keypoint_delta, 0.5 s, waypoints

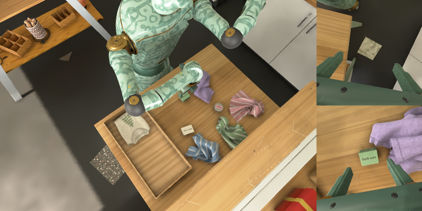R 147 922 418, 0 100 0, 79 0 61, 76. L 478 789 798, 0 100 0, 79 0 61, 110. Base. Camera 1011, -1 94 34, 100 1 0

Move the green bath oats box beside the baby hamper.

R497568502504500502496500497 L500500500 B500500500
